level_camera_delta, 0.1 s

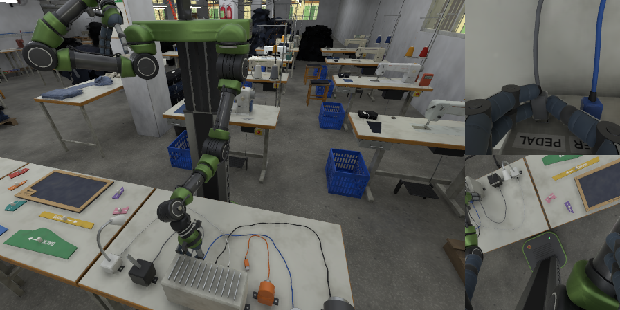R -477 118 944, -7 96 -27, -85 8 51, 126, tips 0 -75 146, 12 74 147, -12 74 147. L -176 779 453, -12 99 -4, 92 9 -37, 7, tips 0 11 143, 12 -12 145, -12 -15 146. Base. Camera 1646, -1 56 83, 100 2 0

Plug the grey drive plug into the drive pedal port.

R499500497500500500500 L501499498502506498493t500470481i500524487m500530484 B500500500
